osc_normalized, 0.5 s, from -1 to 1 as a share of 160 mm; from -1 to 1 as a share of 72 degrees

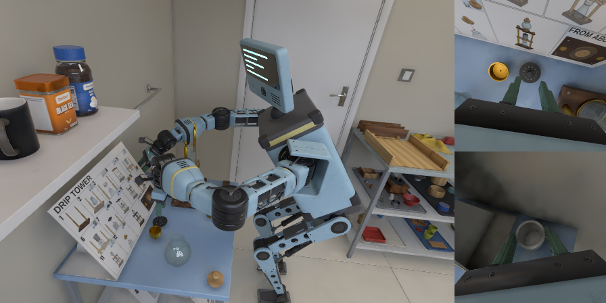R 772 69 69, 61 36 -71, 50 -86 0, 57. L 579 308 76, 11 0 -99, 1 -100 0, 37. Base. Camera 302 1025 754, 5 -88 -48, -99 -9 7

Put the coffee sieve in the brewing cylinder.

[-0.101, 0.005, 0.592, 0.000, -0.001, -0.011, 0.25, 0.000, 0.000, 0.000, 0.000, 0.000, 0.000, 0.32, 0.000, 0.000, 0.000]
